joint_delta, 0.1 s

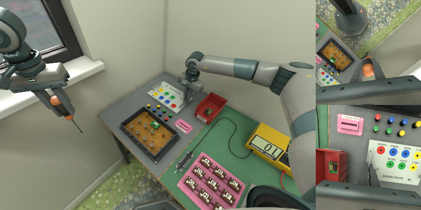R joints 76 45 -88 92 -101 82 -77, 642 -294 27, 0 0 -100, 82 57 0, 6. L joints 88 48 -70 125 -80 106 -102, 484 228 258, 0 0 -100, 0 100 0, 29. Torso joints 706. Base. Head -12 49. Camera 133 -16 629, 64 -14 -76, -21 -98 0

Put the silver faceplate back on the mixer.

R525511513522518523506494 L500500500501500500500471 B500500500 E500500
